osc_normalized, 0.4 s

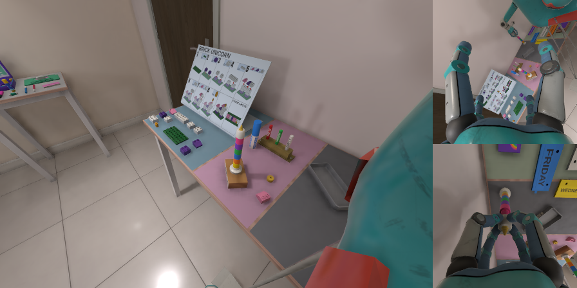R -38 -697 186, 1 0 -100, 72 70 1, 16, tips 0 -13 122, 13 0 122, 0 17 122, -16 0 123. L 401 46 558, -41 -87 -28, -88 46 -12, 126, tips 0 73 123, 73 0 123, 0 -73 123, -73 0 123. Base. Head -42 42. Camera 137 -56 456, 55 -50 -67, -67 -74 0

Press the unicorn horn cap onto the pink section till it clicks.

[-0.018, -0.002, -0.091, 0.000, 0.000, 0.000, 0.98, 0.000, 0.000, 0.000, 0.006, 0.000, 0.000, 0.000, 0.000, 0.000, 0.000, 0.000, 0.000, 0.000, 0.000, 0.000, 0.000, 0.000, 0.000, -1.00, 0.000, 0.000, 0.000, 0.000, 0.000, 0.000, 0.000, 0.000, 0.000, 0.000, 0.000, 0.000, 0.000, 0.000, 0.000, 0.000, 0.000]
